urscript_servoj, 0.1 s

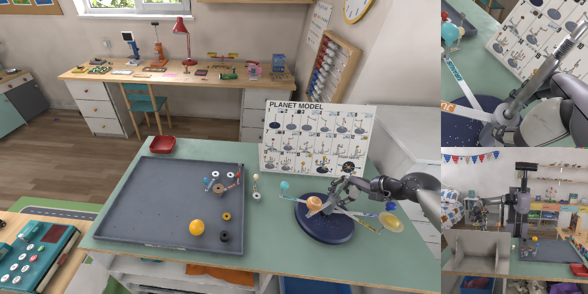R joints 131 102 49 93 -72 -55 -7, 436 -419 922, 0 38 -93, 100 0 0, 23, tips 13 21 104, 20 57 105, 5 57 105, -8 34 53. Torso joints 757. Base. Head -8 41. Camera 133 -15 1438, 75 -10 -65, -14 -99 0
servoj([2.2841, 1.7885, 0.8485, 1.6308, -1.2580, -0.9613, -0.1241])
rq_move(181)
set_thumb([0.013, 0.021, 0.104])
set_index([0.020, 0.057, 0.105])
set_middle([0.005, 0.057, 0.105])
set_ring([-0.008, 0.034, 0.053])
set_torso([0.757])
set_base([0.000, 0.000, 0.0000])
set_head([-0.1391, 0.7137])

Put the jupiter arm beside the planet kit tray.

servoj([2.2995, 1.7856, 0.9179, 1.6397, -1.2774, -1.0369, -0.0795])
rq_move(228)
set_thumb([0.014, 0.037, 0.100])
set_index([0.019, 0.049, 0.103])
set_middle([0.005, 0.050, 0.103])
set_ring([-0.008, 0.034, 0.051])
set_base([0.000, 0.000, 0.0002])
